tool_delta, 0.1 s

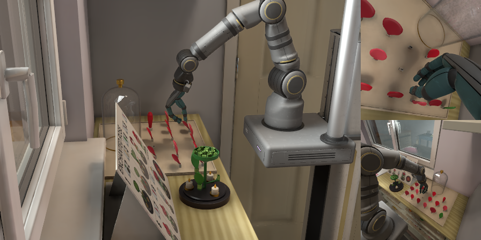R 11 591 1499, 43 90 2, -87 40 28, 10, tips 12 28 105, 18 51 106, 3 51 105. Base. Camera 711, 0 37 93, 100 -1 0

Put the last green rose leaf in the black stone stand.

R423528507493498483500t500500500i500500500m500499500 B500500500
